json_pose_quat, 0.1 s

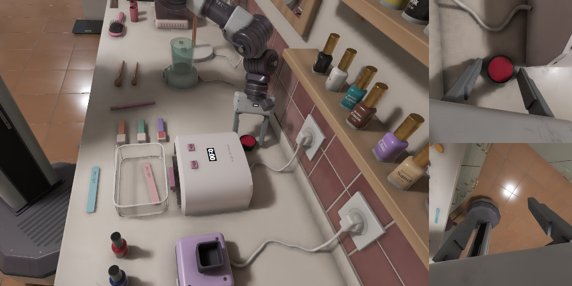R 521 -419 277, 0 0 -100, 0 -100 0, 104. L 659 383 14, 25 -40 -88, -85 -53 0, 69. Camera 822 -144 570, -31 60 -73, 82 56 11
{"right": {"position": [0.521, -0.419, 0.277], "rotation": [0.000, -1.000, 0.000, 0.001], "gripper": 0.104}, "left": {"position": [0.659, 0.383, 0.014], "rotation": [0.118, 0.849, -0.470, 0.212], "gripper": 0.069}}

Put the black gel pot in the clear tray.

{"left": {"position": [0.659, 0.382, 0.014], "gripper": 0.045}}
